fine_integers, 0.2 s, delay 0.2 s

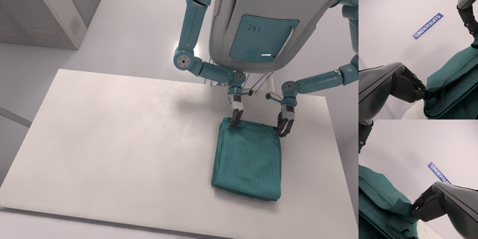R 390 -26 109, 74 -3 -67, 67 -3 74, 0, tips 15 36 125, 21 52 126, 4 51 126. L 401 188 104, 74 -8 -66, -66 7 -75, 0, tips 15 -35 125, 22 -50 126, 4 -49 127. Base. Camera 725 -241 860, -39 -5 -92, -15 99 1
39012,-2647,10930,17588,16841,7438,17,1533,3646,12526,2118,5195,12607,374,5131,12607,40147,18761,10450,-16371,18269,-8198,0,1496,-3523,12535,2191,-4981,12552,390,-4946,12657,0,0,0

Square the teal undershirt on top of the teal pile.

39014,-2648,10680,17589,16842,7435,0,1623,5234,12019,2043,4009,12185,467,4471,12309,40152,18763,10310,-16371,18269,-8199,0,1671,-5331,11963,1977,-3848,12057,482,-4219,12271,3,7,-2
